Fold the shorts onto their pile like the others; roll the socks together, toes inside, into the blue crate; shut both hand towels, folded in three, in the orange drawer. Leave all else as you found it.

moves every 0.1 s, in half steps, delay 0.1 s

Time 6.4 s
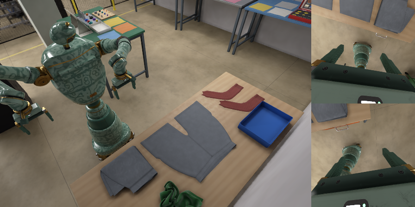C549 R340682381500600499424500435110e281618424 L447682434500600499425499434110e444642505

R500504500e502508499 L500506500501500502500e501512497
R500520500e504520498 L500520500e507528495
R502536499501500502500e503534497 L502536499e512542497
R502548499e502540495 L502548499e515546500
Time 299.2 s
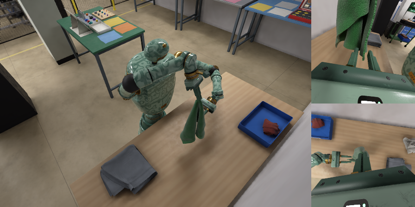C549 R550673405531588464445486418002e464640407 L558736423427522435433500575028e608730531

hold
hold
L500500500500500500493
L500500500500500500493
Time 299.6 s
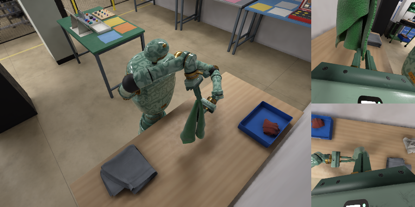C549 R550673405531588464445486418002e464640407 L558736423427522435433500575004e608730531

L499498502500500500495
hold
hold
hold
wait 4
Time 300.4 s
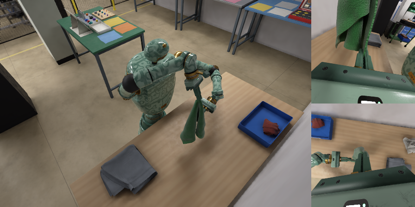C549 R550673405531588464445486418002e464640407 L558736424427522435434500575003e608730531

hold
hold
hold
hold
hold
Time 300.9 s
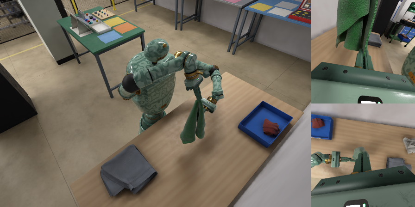C549 R550673405531588464445486418002e464640407 L558736424427522435434500575003e608730531

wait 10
R497498500501502498500 L505494504503500497500
R494498498503504497500 L512486508507500492500
R494498495504506498500 L520476514510500488500
R492498493505508497500 L524466518513500485500
